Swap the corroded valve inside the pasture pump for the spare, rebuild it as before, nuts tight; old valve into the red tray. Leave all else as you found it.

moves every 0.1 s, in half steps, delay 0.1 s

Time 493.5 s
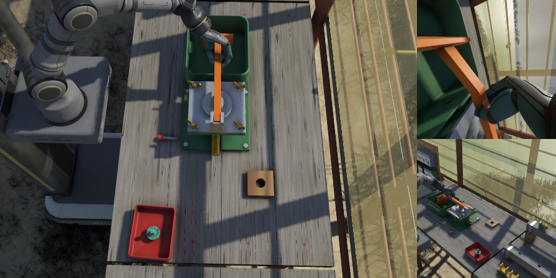C567 R507766425499584446600500497015t514524604i519551606m503552605e420690414

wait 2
Rt502519493i498487495
R502504498t501509498i499494498m500497499
Rt500499500i501500500m500501500
Ri501501500
Rt501499500i501502500m500502500
R500500498t501499500i500502500m500503500
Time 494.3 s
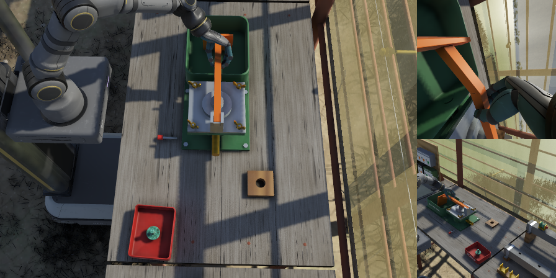C567 R507767425499584446600500497018t513522605i519552606m503553605e420691414

R500482498t501497500i500504500m500504500
R500462498t500496500m500504500
R502448498t500498500i500504500
R500446498t499501500
R500460498i499501500
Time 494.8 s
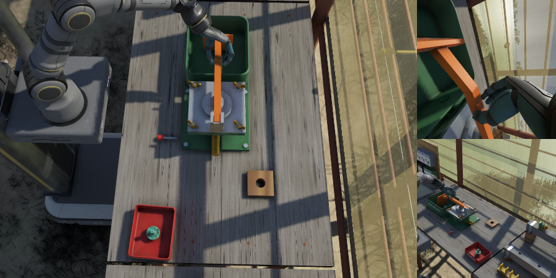C567 R507761425499584446600500497026t514519605i519558606m503558605e419689412

Rm501500500
hold
hold
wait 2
Rt499500500i500502500
Rt499493501i499509501m500493495
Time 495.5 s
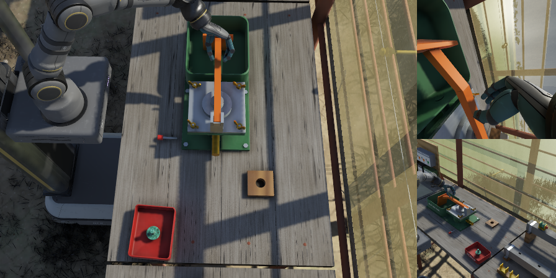C567 R507758425499584446600500497025t513520605i518558606m504558605e418688412

Rt499482501i497520501m500482481
Rt500474499i496525499m501481468
Rt500476498i496521497m503488468
hold
Rm500498491
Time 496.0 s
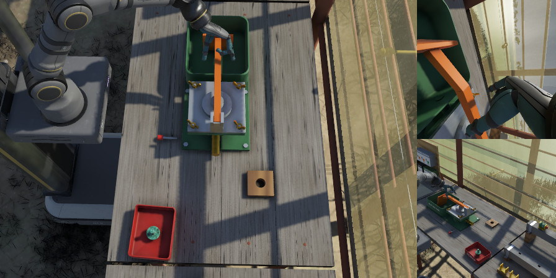C567 R507758425499584446600500497058t512492604i513587604m505537568e418688412

Rm500499495
Rm500500496
R499500496502502500500t500507501i500497501
R491500487504508499500t500513501i500492501
R481500477505516497500t500515501i500489501
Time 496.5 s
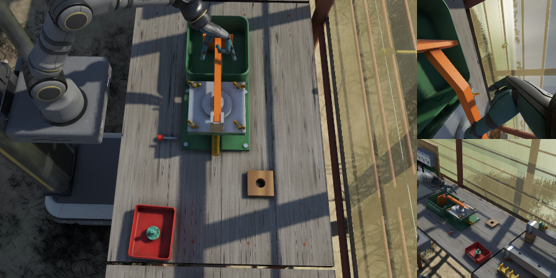C567 R507758425499584446600500497055t512494604i513587605m505537563e418688412

R466500462507528494500t500512500i500488500
R453502450508538490500t500511500i500488500
R445504442510544490500t500507500i500494500
R442504438510548488500i500495500
R440506437512548487500i500498500
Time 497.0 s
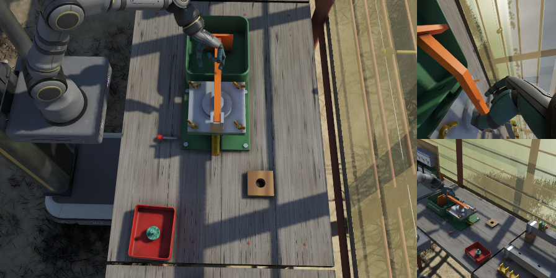C567 R498759416492587452596495474029t512511605i513570605m505537563e413685410

R442510436512550487500t501508499i501492499m500500498
R442518438512550489500t501500500i500498500m500500499
R445528442512550489500t500508499i500491499m500500499
R447538443510550490500t500497500i499502500m500500501
R450546447510550490500
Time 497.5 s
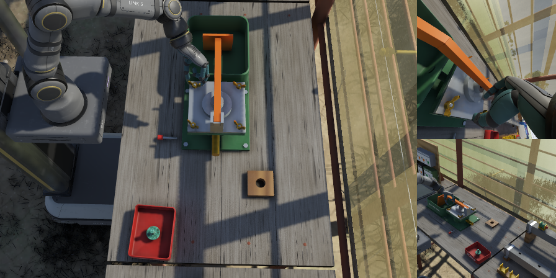C567 R488762406485591462584491447020t513517604i513562605m505537561e409683408

R450550447510550490500
R451552449512550489500
R451554449512550487500
R453554449512550487500
R453554449512550487500
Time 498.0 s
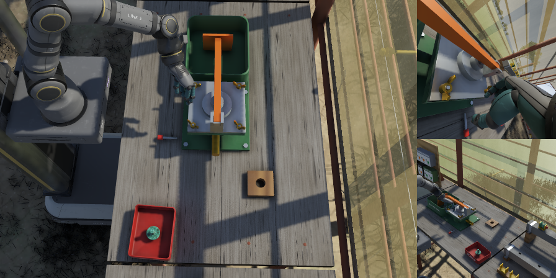C567 R477773396482595476559491420027t513513604i512567605m505537562e409683406

R453554449512548489500
R451556449512548489500
R451556449510548490500
R451556449510550488500
R451554449510550488500
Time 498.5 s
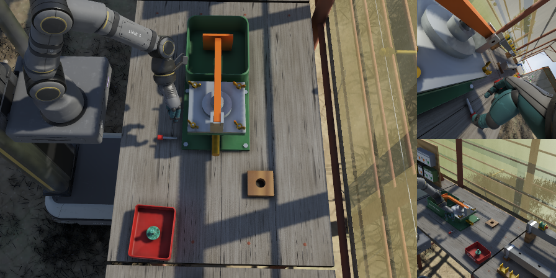C567 R469783388483598487533493406027t513513604i512567605m505537562e410683405

R451552449512548487500
R453552450512546489500
R459548459511538492500
R469544470507530493500
R482530481503518495500
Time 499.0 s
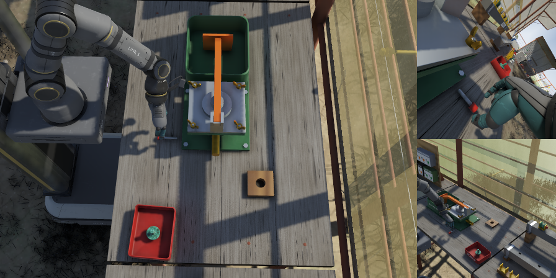C567 R460793380489599499503499400027t513513604i512567605m505537562e413685404

R490518490502510498500
hold
hold
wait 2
R502510498t500505500i500495500
R502522498500498500500
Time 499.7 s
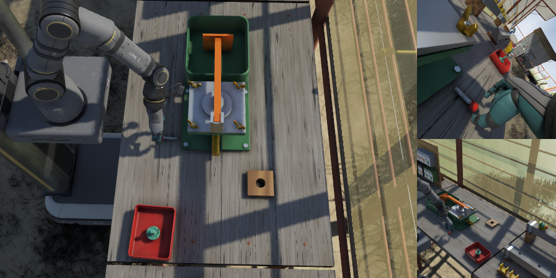C567 R459796378490600500497500400027t513513604i512567605m505537562e415685404

R502534498i500495500
R502536498500496500500t500504500i500496500
R502528498i500496500
Rt500503500i500496500
R500506498t500503500i500496500
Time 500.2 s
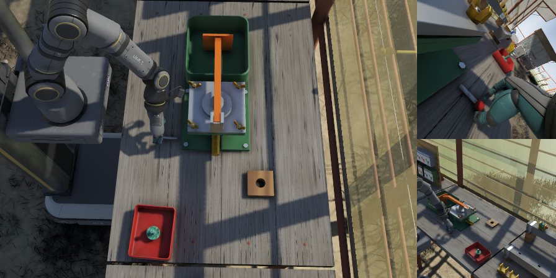C567 R459801378490600500498500400017t513518604i513560605m505537562e419688405

Rt500503500i500496500
Rt500504500i500496500
Ri500496500
Rt499504500i500496500
Rt499504500i500496500
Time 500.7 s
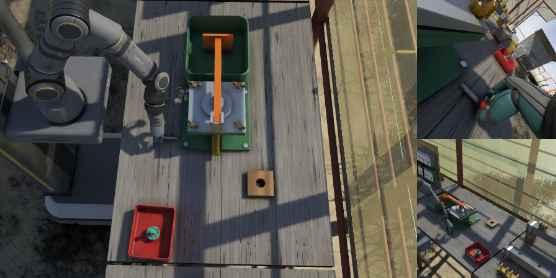C567 R459802378490600500499500400009t513523604i513553605m505537562e420688405

Rt500504500i501496500
Rt500501500i500498500
Rt501506498i501494498m500500499
R502496498t501511497i502489496m500500497
R502482500t501513496i502488495
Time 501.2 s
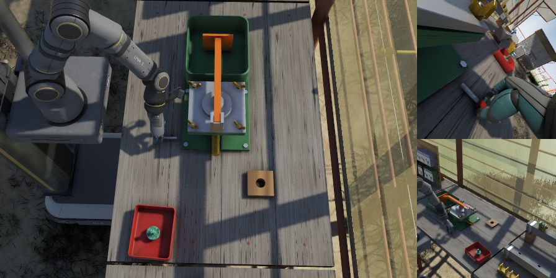C567 R459802378490600500499500400006t513525604i513551605m505537562e420688405

R504464499t501513496i502487496m500500497
R508434498500500498500m500500497
R512408500501502496500i502488496
R518382498501502494500m500500497
R524368499500502492500
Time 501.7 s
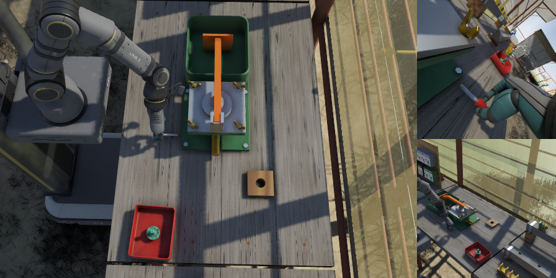C567 R460792378491600500499500400005t513526604i513550605m506537557e410683403

R540368498500502492500
R563378499500502492500t502513496m500500498
R589406498500502492500
R610436498500500492500
R606464499499500494500m500501498
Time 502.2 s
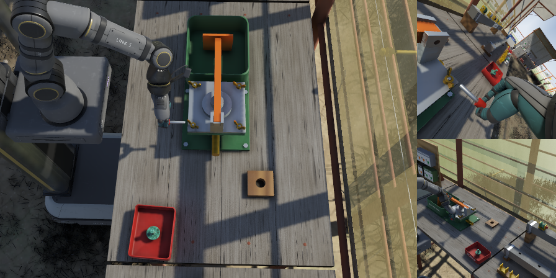C567 R471769378497600501497500400005t513526604i513550605m506537554e405681401

R589482498
R557492498
R530498498
R512500500500500498500
R504500499
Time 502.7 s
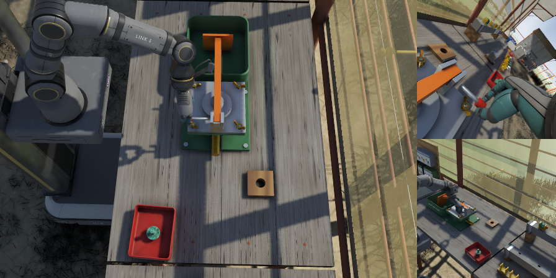C567 R484766378499600500497500400005t513526604i513550605m506538553e413684402

hold
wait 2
R502500498500502498500
R502500498501504496500
R504500497
R508498498
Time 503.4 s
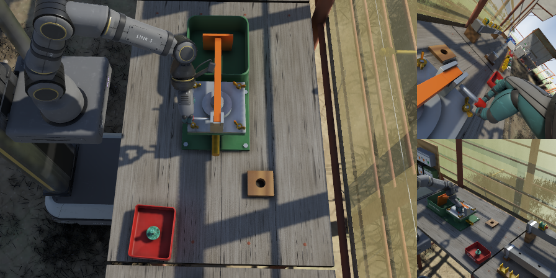C567 R485766378500600500497500400005t513526604i513550605m506538553e413684402

R510498498500502498500
R510500498
R510500498
R510500498
hold
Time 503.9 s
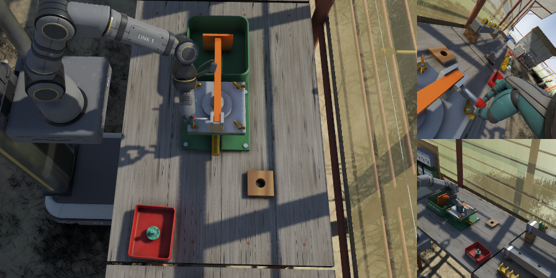C567 R486766377502600500495500400005t513526604i513550605m506538553e413685402

hold
R502500500
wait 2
R504500499
R508498498
R512498498
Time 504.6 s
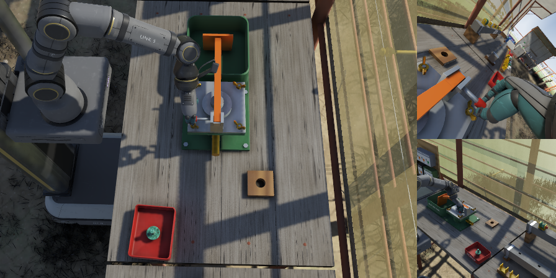C567 R487766377502600500495500400005t513526604i513550605m506538553e415685402

R514498499
R514500499
R514500499
R514500499
R516500499
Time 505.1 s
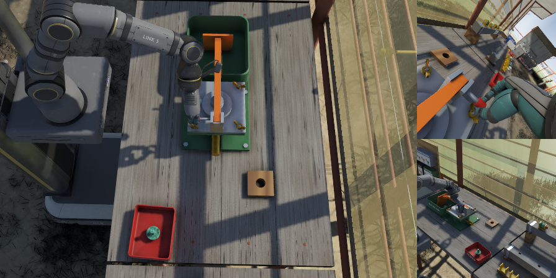C567 R490766377502600500495500400005t513526604i513550605m506538553e417686403

R516498499
R516500499
R516500499
R516500499
R516500499
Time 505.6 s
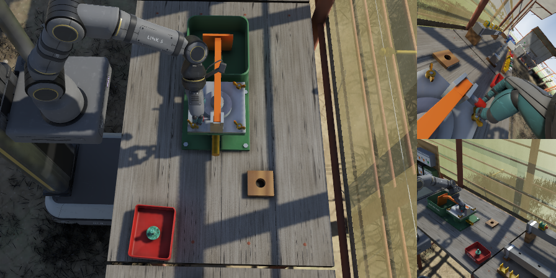C567 R492766377502600500495500400005t513526604i513550605m506538553e418687403

R516498497
R514500497
R514498497
R514500499
R514500499
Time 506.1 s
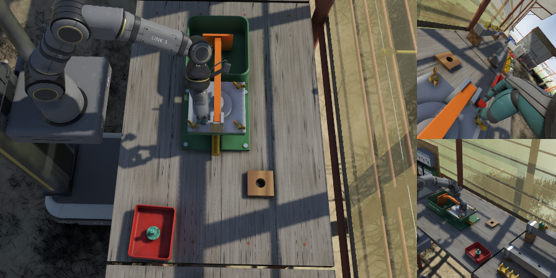C567 R495766377502600500495500400005t513526604i513550605m506538553e421689403

R514500499
hold
hold
hold
hold
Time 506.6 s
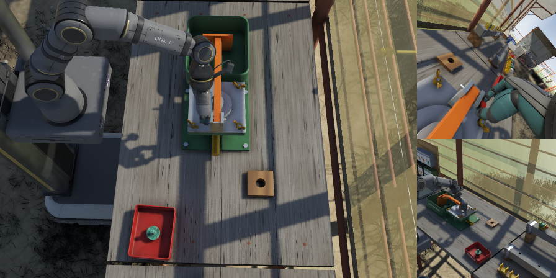C567 R497766377502600500495500400007t512525604i513551606m506538553e422690403

Rt502507498i501494498
R502502498t501500500i500499500
Rt500499500i500501500
Rt500498500i500501500
Rt500498500i500502500
R500496500t500498500i500503500
R500478500t501492500i500509500m500498503
R500456500t501487500i500514500m500499503
R492434502t500483500i499517500m500499507
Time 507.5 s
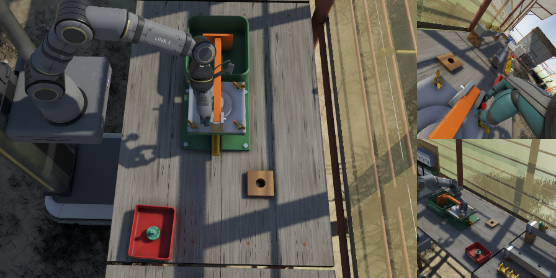C567 R497765377502600500495500400016t513519604i513558606m506537554e422689403

R478420502t500486500i500515500
R453414508m500500505
R427414513m500500503
R408416517
R398420519
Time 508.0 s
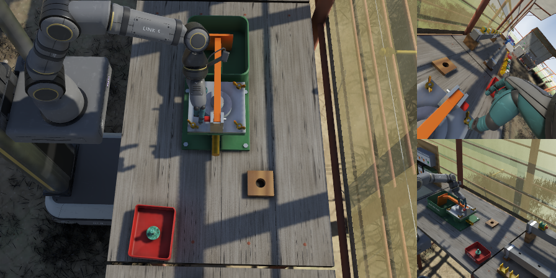C567 R490750379502600500495500400040t513503605i513575606m506536561e410683402

R395422517
R397428517
R413438514
R431452512
R457470509
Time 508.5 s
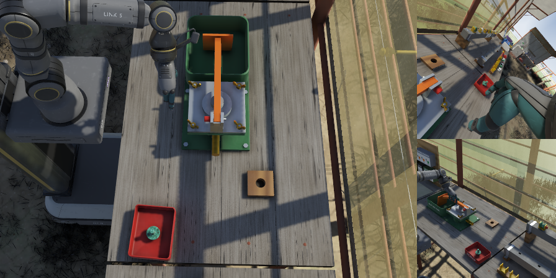C567 R472736382502600500495500400040t513503604i513575606m506536562e391678398

hold
hold
hold
hold
hold
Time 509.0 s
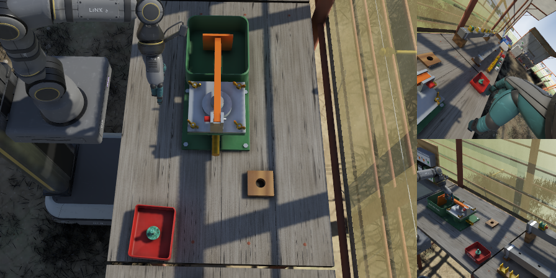C567 R467733383502600500495500400040t513503604i513575606m506536562e388678398

hold
hold
hold
hold
hold
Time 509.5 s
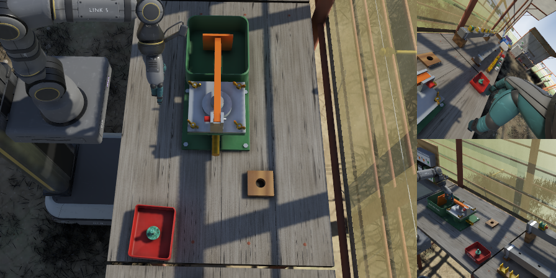C567 R467733383502600500495500400040t513503604i513575606m506536562e388678398

done
